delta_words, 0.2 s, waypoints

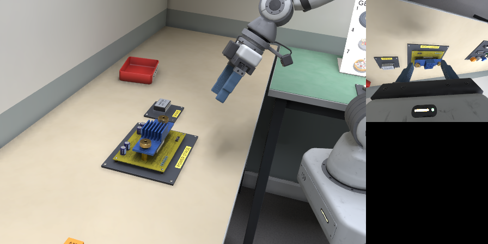R 122 382 859, -46 87 -19, 3 -20 -98, 72. Base. Camera 540, 5 48 88, 100 -9 0

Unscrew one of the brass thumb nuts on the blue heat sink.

R left 86 down 25 away 23 tipaway 12 ccw 6 tipright 18 close 34
